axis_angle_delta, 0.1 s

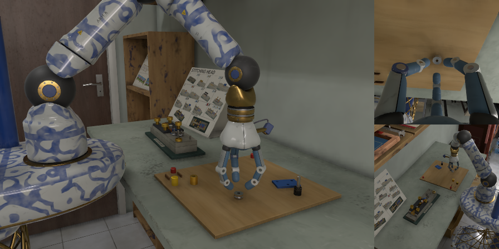R 430 -251 52, 0 0 -100, -40 -92 0, 33, tips 0 -24 147, 21 12 147, -21 12 146. Base. Camera 39 -784 351, 42 87 -24, 90 -44 -1

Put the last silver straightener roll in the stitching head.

position: 0.0 0.0 -0.4; gripper: 3.2; thumb: 0.0 0.1 0.0; index: -0.1 -0.1 0.0; middle: 0.0 0.0 0.0
